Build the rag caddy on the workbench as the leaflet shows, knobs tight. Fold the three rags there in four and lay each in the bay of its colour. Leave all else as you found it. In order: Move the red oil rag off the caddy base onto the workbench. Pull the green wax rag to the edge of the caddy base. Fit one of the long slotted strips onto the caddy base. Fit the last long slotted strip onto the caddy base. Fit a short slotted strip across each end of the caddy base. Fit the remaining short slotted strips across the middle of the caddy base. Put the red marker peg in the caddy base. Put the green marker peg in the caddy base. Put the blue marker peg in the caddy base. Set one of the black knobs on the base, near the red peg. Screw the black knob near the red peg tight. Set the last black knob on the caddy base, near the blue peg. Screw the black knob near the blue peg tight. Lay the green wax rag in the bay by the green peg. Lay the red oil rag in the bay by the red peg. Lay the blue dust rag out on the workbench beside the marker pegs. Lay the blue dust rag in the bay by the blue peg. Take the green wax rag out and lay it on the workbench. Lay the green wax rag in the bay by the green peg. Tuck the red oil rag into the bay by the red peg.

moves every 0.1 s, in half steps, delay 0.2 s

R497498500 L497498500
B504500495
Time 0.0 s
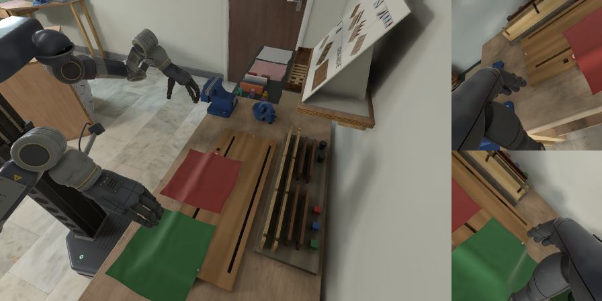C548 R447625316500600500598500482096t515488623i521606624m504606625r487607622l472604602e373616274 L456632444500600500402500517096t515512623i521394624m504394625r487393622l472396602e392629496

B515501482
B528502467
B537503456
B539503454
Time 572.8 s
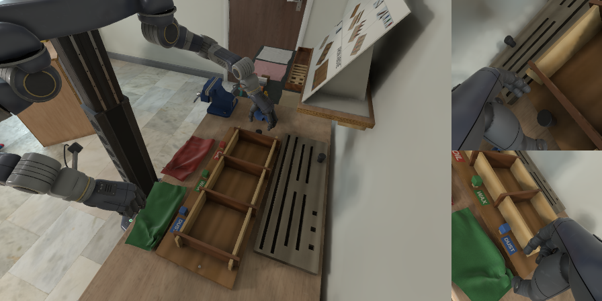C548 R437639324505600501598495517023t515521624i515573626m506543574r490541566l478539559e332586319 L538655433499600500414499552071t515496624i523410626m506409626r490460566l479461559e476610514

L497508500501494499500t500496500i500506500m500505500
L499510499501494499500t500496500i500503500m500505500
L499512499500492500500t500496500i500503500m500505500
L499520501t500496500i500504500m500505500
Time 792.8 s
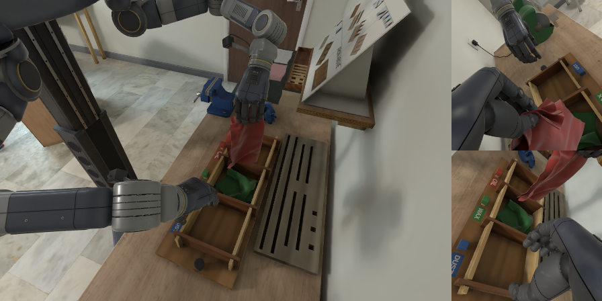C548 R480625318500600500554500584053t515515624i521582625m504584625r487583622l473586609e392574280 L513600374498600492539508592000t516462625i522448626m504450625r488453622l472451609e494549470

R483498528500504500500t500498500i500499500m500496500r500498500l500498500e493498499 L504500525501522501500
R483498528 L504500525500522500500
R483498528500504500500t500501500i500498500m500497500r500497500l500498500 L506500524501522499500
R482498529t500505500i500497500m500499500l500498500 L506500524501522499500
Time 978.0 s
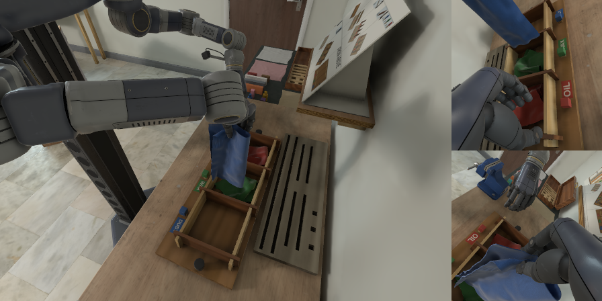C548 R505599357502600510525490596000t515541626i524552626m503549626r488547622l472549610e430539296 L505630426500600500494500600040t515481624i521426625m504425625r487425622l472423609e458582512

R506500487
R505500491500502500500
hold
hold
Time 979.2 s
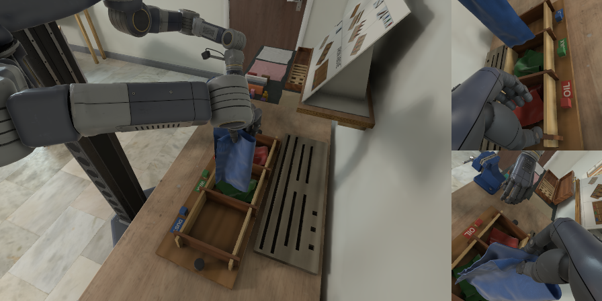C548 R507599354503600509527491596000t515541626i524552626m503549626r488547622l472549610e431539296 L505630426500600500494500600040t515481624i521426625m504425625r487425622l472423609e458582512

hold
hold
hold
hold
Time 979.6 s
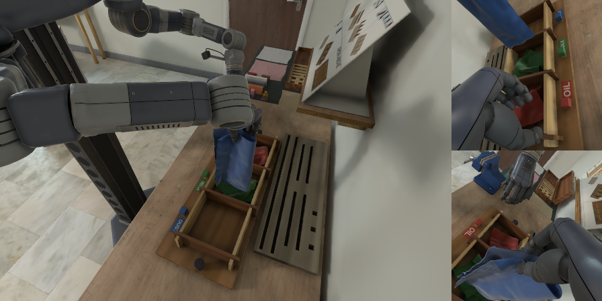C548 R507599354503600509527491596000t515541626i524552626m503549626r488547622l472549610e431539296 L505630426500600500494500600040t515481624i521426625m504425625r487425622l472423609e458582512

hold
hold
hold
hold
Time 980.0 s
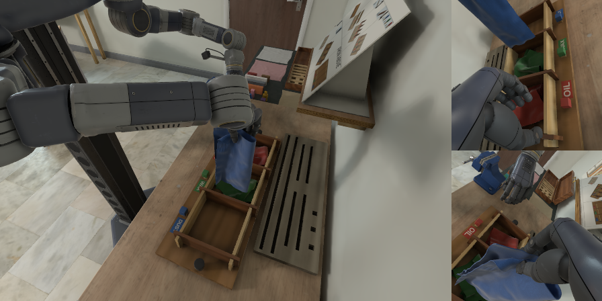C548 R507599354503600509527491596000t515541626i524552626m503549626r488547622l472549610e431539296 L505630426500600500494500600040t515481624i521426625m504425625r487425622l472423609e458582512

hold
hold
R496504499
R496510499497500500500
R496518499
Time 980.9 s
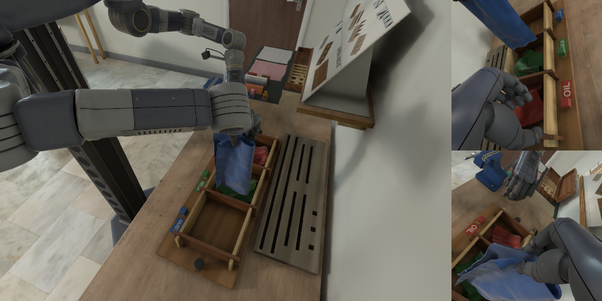C548 R507603354502600508527492596000t515541626i524552626m503549626r488547622l472549610e431541296 L505630426500600500494500600040t515481624i521426625m504425625r487425622l472423609e458582512

R494522495
R492518488497500500500
R491514484
R490508481
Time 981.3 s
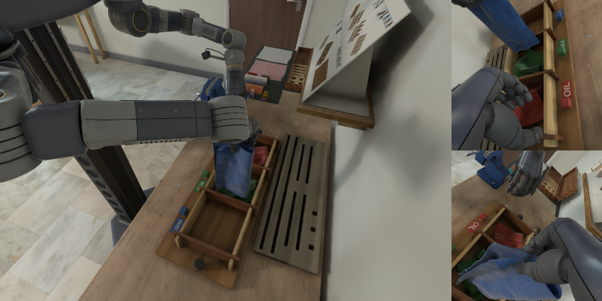C548 R507608353502600507527492596000t515541626i524552626m503549626r488547622l472549610e431543295 L505630426500600500494500600040t515481624i521426625m504425625r487425622l472423609e458582512

R489506479
R487504478
R487504478
R489504477
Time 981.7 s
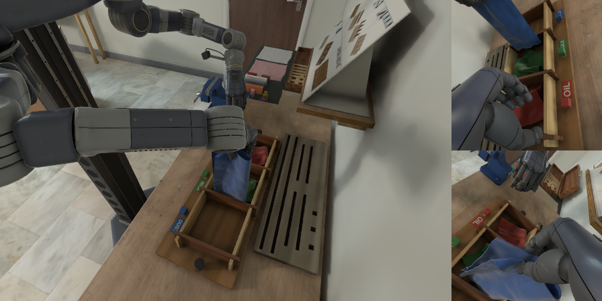C548 R505611348502600507527493596000t515541626i524552626m503549626r488547622l472549610e429545293 L505630426500600500494500600040t515481624i521426625m504425625r487425622l472423609e458582512

R489504477
R489506479
R489508479503500500500
R489510479
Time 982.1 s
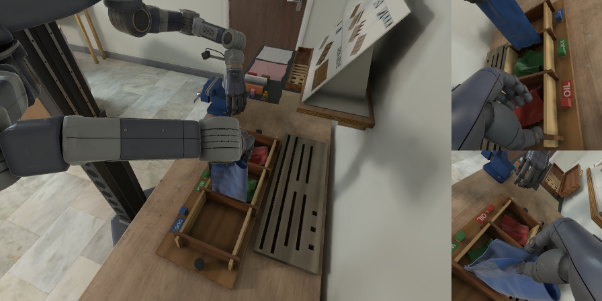C548 R503612343502600507527493596000t515541626i524552626m503549626r488547622l472549610e426546291 L505630426500600500494500600040t515481624i521426625m504425625r487425622l472423609e458582512

R489510479
R489510479501500499500
R490510481
R490510481503500500500
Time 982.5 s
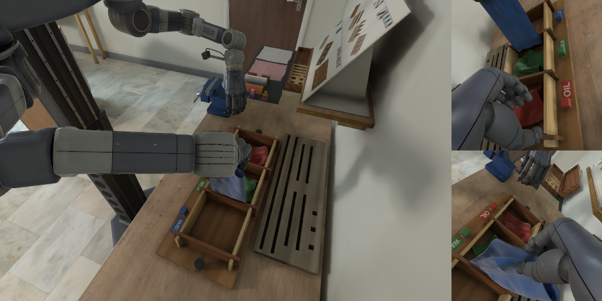C548 R501614339503600508527491596000t515541626i524552626m503549626r488547622l472549610e424548289 L505630426500600500494500600040t515481624i521426625m504425625r487425622l472423609e458582512

R490512481
R490514481503500500500
R489514482
R489514482501500499500
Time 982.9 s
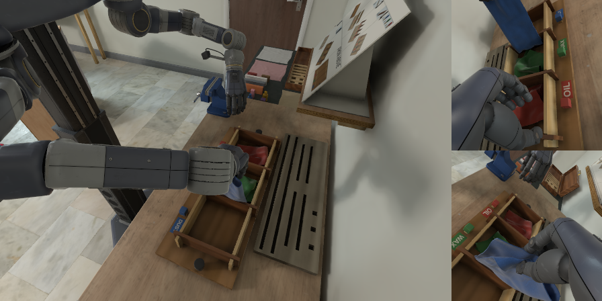C548 R500617335503599510527490596000t515541626i524552626m503549626r488547622l472549610e422550288 L505630426500600500494500600040t515481624i521426625m504425625r487425622l472423609e458582512

R491514484503500497500
R492516485504500498500
R491516484
R491516484503500500500
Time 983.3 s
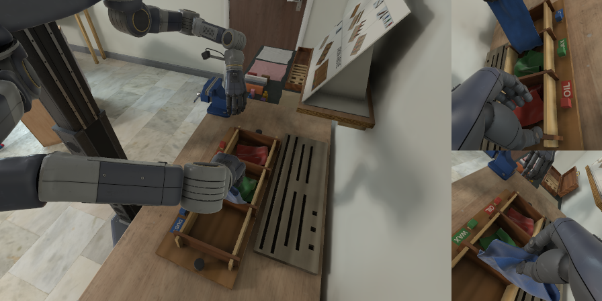C548 R498621331504599512527487595000t515541626i524552626m503549626r488547622l472549610e419554286 L505630426500600500494500600040t515481624i521426625m504425625r487425622l472423609e458582512

R491514484504500498500
R492516485504500498500
R492516485
R491516484503500500500
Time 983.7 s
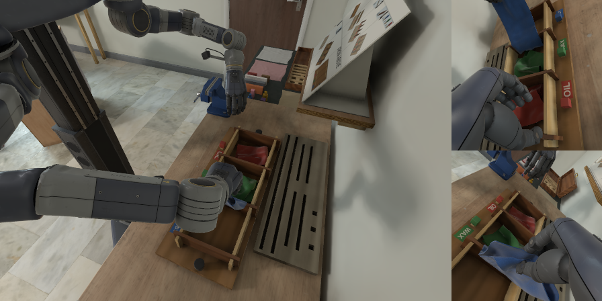C548 R497625327505599515527484595000t515541626i524552626m503549626r488547622l472549610e417558284 L505630426500600500494500600040t515481624i521426625m504425625r487425622l472423609e458582512

R491516484504500498500
R492518485504500498500
R491518486
R491518486503500500500
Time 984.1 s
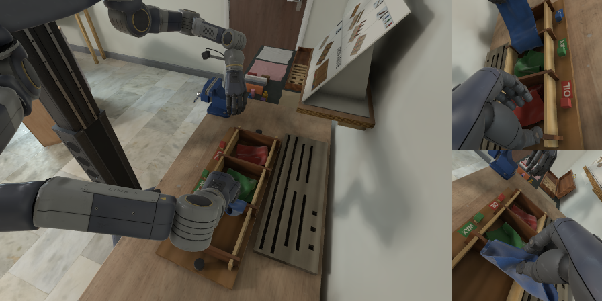C548 R495629324505598518527481594000t515541626i524552626m503549626r488547622l472549610e416561284 L505630426500600500494500600040t515481624i521426625m504425625r487425622l472423609e458582512

R494516486504500498500
R494518486504500498500
R491518486504500498500
R491518486
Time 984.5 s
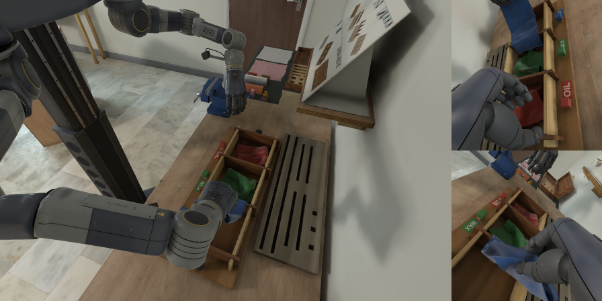C548 R494633321506598521527479594000t515541626i524552626m503549626r488547622l472549610e415565283 L505630426500600500494500600040t515481624i521426625m504425625r487425622l472423609e458582512

R492518488503500500500
R492518488504500498500
R494520489
R494520489501500499500
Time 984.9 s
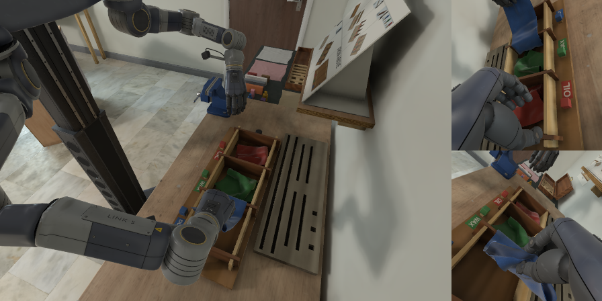C548 R493637318507597524527475593000t515541626i524552626m503549626r488547622l472549610e414569283 L505630426500600500494500600040t515481624i521426625m504425625r487425622l472423609e458582512

R492520491503500500500
R492518488504500498500
R494518489504500498500
R494520489
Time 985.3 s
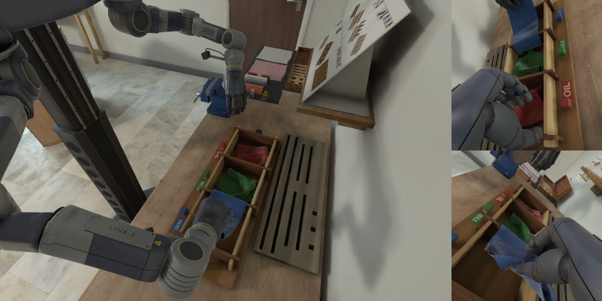C548 R492642316508596526526473593000t515541626i524552626m503549626r488547622l472549610e413573284 L505630426500600500494500600040t515481624i521426625m504425625r487425622l472423609e458582512

R492518488503500500500
R491516486
R491514484501500499500
R490512481501500499500
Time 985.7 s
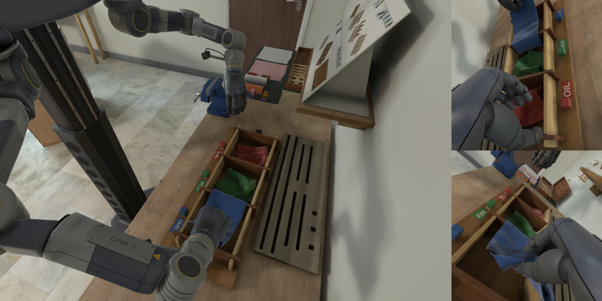C548 R491646313508596528526471592000t515541626i524552626m503549626r488547622l472549610e414576285 L505630426500600500494500600040t515481624i521426625m504425625r487425622l472423609e458582512

R490510481503500500500
R492506485
R494504492
R496502496
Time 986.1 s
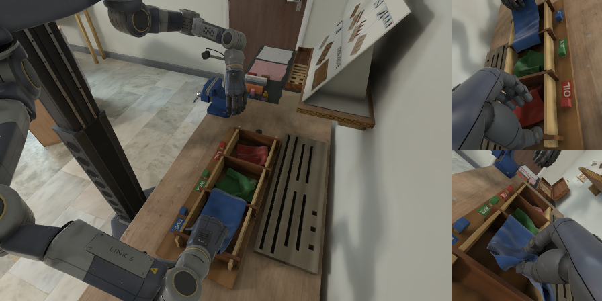C548 R489648309508595530526469592000t515541626i524552626m503549626r488547622l472549610e414578285 L505630426500600500494500600040t515481624i521426625m504425625r487425622l472423609e458582512

hold
hold
hold
hold
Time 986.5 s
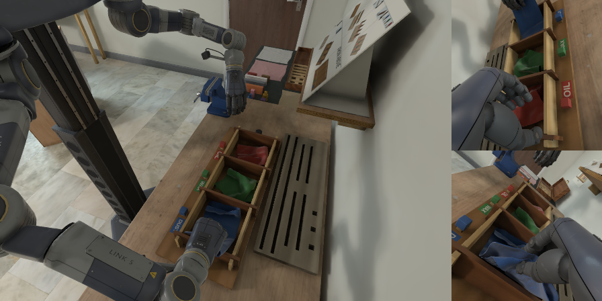C548 R489649308508595529526469592000t515541626i524552626m503549626r488547622l472549610e414579285 L505630426500600500494500600040t515481624i521426625m504425625r487425622l472423609e458582512

R499498501
hold
R499496501
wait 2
R499500501501500499500
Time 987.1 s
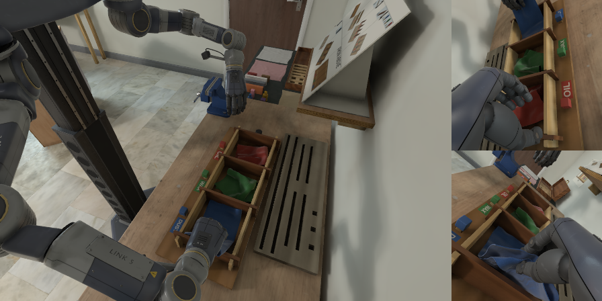C548 R489648308508595529526469592000t515541626i524552626m503549626r488547622l472549610e414578285 L505630426500600500494500600040t515481624i521426625m504425625r487425622l472423609e458582512

R497500500500500500500
R496498496497500500500
R494498492496500502500
R492498491494500500500
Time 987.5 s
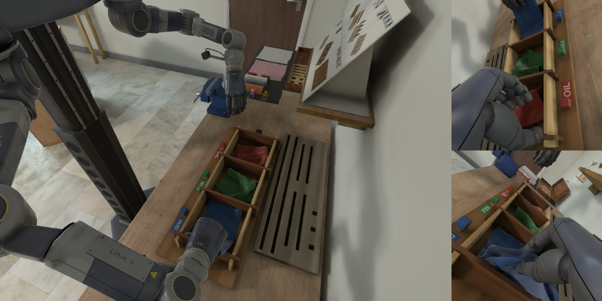C548 R489649308508595529526470592000t515541626i524552626m503549626r488547622l472549610e414578285 L505630426500600500494500600040t515481624i521426625m504425625r487425622l472423609e458582512

R492496491493500502500
R492496488493500502500
R492498488493500502500
R494498489493500502500
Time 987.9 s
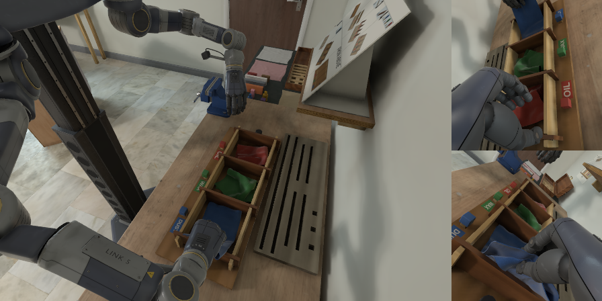C548 R488648305507597524526475593000t515541626i524552626m503549626r488547622l472549610e413576284 L505630426500600500494500600040t515481624i521426625m504425625r487425622l472423609e458582512

R494496489493500502500
R492496488493500502500
R492498491493500502500
R495500493
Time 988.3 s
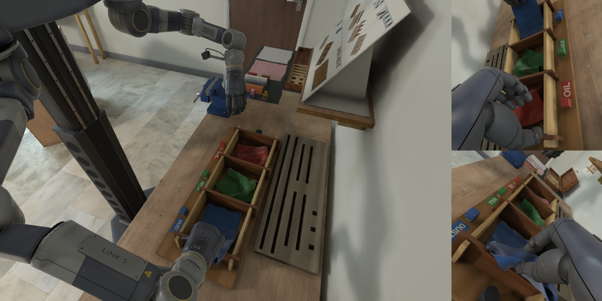C548 R487648302506598519527480594000t515541626i524552626m503549626r488547622l472549610e412574284 L505630426500600500494500600040t515481624i521426625m504425625r487425622l472423609e458582512

R496498496497500500500
hold
hold
hold
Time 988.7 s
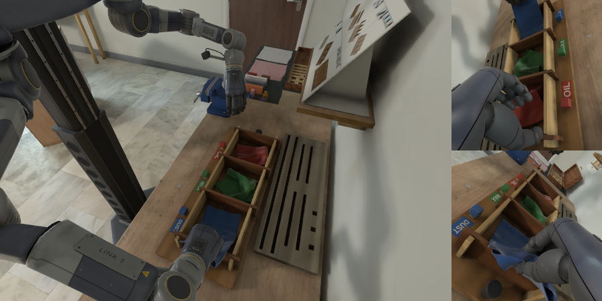C548 R486648301505598517527482595000t515541626i524552626m503549626r488547622l472549610e412573283 L505630426500600500494500600040t515481624i521426625m504425625r487425622l472423609e458582512

hold
R499500504
R500502508497500500500
R501502514496500502500
R501502517496500502500
R502504518494500500500
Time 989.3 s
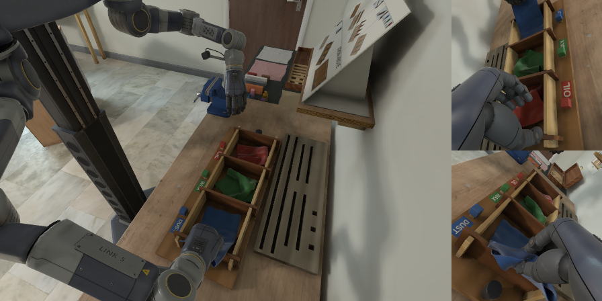C548 R487648302505599516527484595000t515541626i524552626m503549626r488547622l472549610e412573283 L505630426500600500494500600040t515481624i521426625m504425625r487425622l472423609e458582512

R502504518493500502500
R502504518493500502500
R502504518494500500500
R501504517493502502500
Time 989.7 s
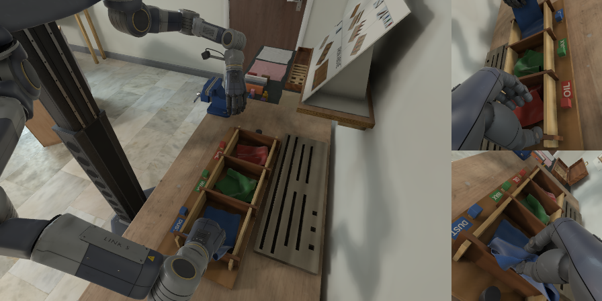C548 R488650306503599511527488596000t515541626i524552626m503549626r488547622l472549610e413571283 L505630426500600500494500600040t515481624i521426625m504425625r487425622l472423609e458582512

R502504518493502502500
R502504518492500503500
R504504517490500502500
R505504518490500502500
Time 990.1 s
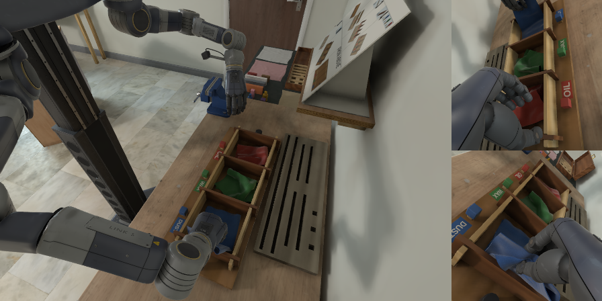C548 R488651309502600506528493596000t515541626i524552626m503549626r488547622l472549610e414570284 L505630426500600500494500600040t515481624i521426625m504425625r487425622l472423609e458582512

R505504518490502502500
R505502518490502502500
R504502517490500502500
R502504518490500502500
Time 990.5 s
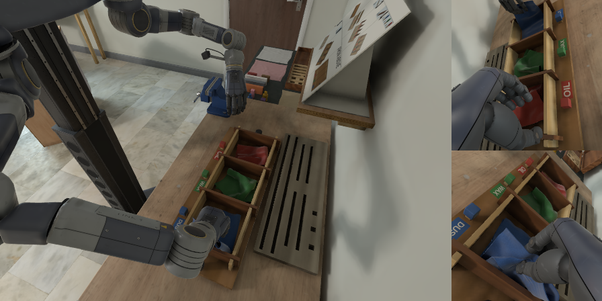C548 R490652313500600498529501596000t515541626i524552626m503549626r488547622l472549610e417567285 L505630426500600500494500600040t515481624i521426625m504425625r487425622l472423609e458582512

R504506517490502502500
R505506518490502502500
R504504517492500503500
R504506517492500503500
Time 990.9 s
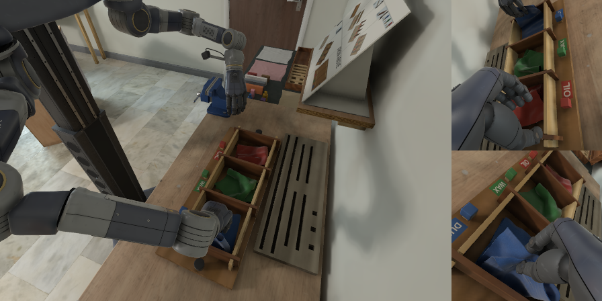C548 R491653316498600491529509595000t515542626i524552626m503549626r488547622l472549610e421564286 L505630426500600500494500600040t515481624i521426625m504425625r487425622l472423609e458582512

R504506517490500502500
R504506517493500502500
R504506514493502502500
R504508514493502502500
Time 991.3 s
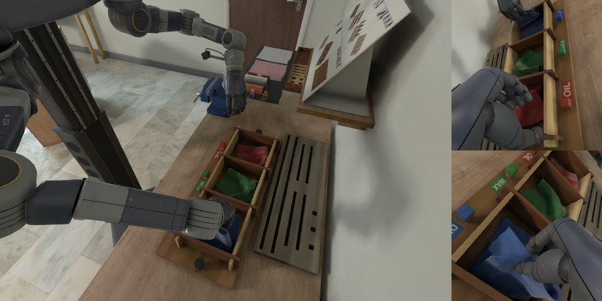C548 R492655320496599484529516594000t515542626i524552626m503549626r488547622l472549610e425562289 L505630426500600500494500600040t515481624i521426625m504425625r487425622l472423609e458582512

R504506517493500502500
R504508517493500502500
R502508515
R502508513497502500500
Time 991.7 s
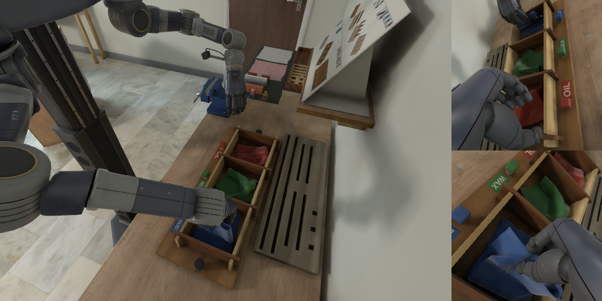C548 R494657323494598479529522593000t515542626i524552626m503549626r488547622l472549610e429561291 L505630426500600500494500600040t515481624i521426625m504425625r487425622l472423609e458582512

R502508513
R502510513501500499500
R502510513504500498500
R503510511504500498500
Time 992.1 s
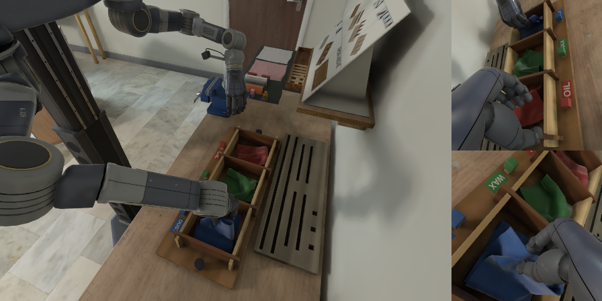C548 R495659326493597478530523592000t515542626i524552626m503549626r488547622l472549610e431562293 L505630426500600500494500600040t515481624i521426625m504425625r487425622l472423609e458582512

R502510510505500497500
R501510511508500497500
R500510508510500498500
R502510507511500497500
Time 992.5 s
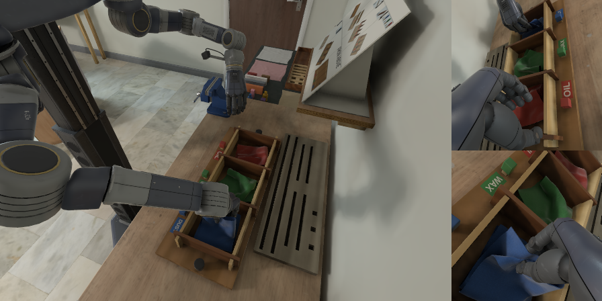C548 R496661328495598482530519593000t515542626i524552626m503549626r488547622l472549610e431566293 L505630426500600500494500600040t515481624i521426625m504425625r487425622l472423609e458582512

R500510506510500495500
R499508504510500495500
R499506501511500497500
R497506500511500497500
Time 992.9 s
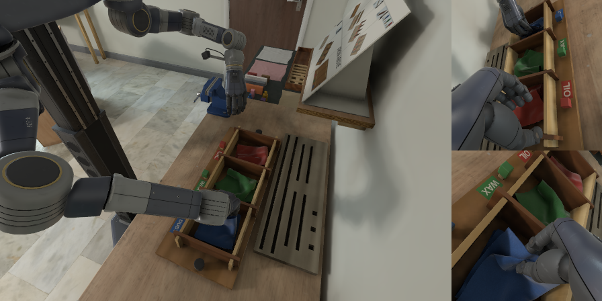C548 R497664330497599489531511595000t515542626i524552626m503549626r488547622l472549610e429571293 L505630426500600500494500600040t515481624i521426625m504425625r487425622l472423609e458582512

R499506501511500497500
R499506501510500498500
R499506501510500498500
R499506501510500495500
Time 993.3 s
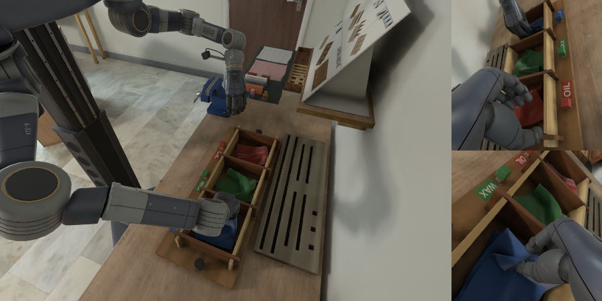C548 R497665331499600497531504595000t515542626i524552626m503549626r488547622l472549610e427575292 L505630426500600500494500600040t515481624i521426625m504425625r487425622l472423609e458582512

R497506503510500495500
R499504501508500497500
R499504501
R497502500503500500500
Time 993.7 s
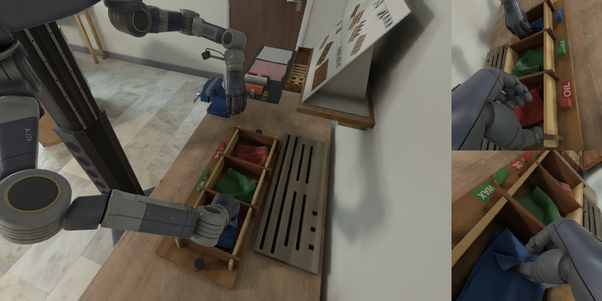C548 R497667331502600504531496595000t515542626i524552626m503549626r488547622l472549610e425579292 L505630426500600500494500600040t515481624i521426625m504425625r487425622l472423609e458582512

hold
hold
hold
Rt502522491i496485494m502494496r500501500l500501500
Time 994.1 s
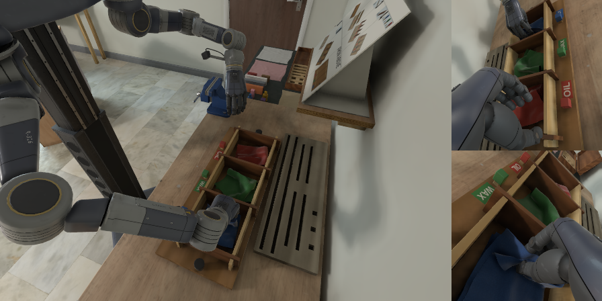C548 R497667332502600507531493595000t515542626i524552626m503549626r488547622l472549610e425581292 L505630426500600500494500600040t515481624i521426625m504425625r487425622l472423609e458582512

Rt501513495i497491497m502498498r500503500l500503500
R497498497t500498498i498505499m501508499r500510500l499509500
R496496496t500499499i498500499m500504499r500505500l501505500
R495496493t500490499i498509498m500511499r500507499l500510500
R495496493t500493500i499504499m500504500r500503500l500504500
